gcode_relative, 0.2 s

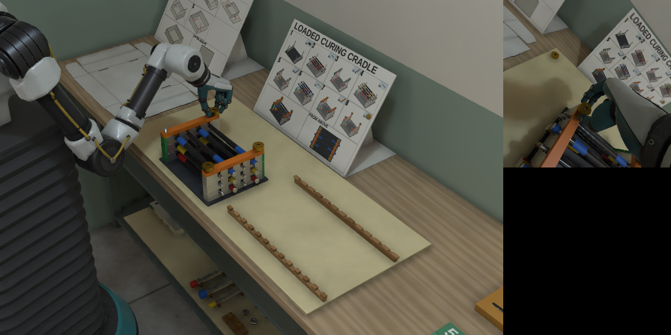R 502 -281 121, 0 0 -100, 100 -8 0, 21, tips 15 29 124, 24 65 125, 6 64 125, -10 40 64, -21 39 57. Base. Camera -695 -1428 1138, 62 52 -59, 64 -77 0

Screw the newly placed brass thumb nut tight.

G91 G1 X0.0 Y0.0 Z0.0 A0.1 B0.1 C-2.0 S5.5
M100 (middle) 0.3 -1.4 -0.3
M100 (ring) 0.1 -0.1 -2.6
M100 (little) 0.6 1.1 -2.4
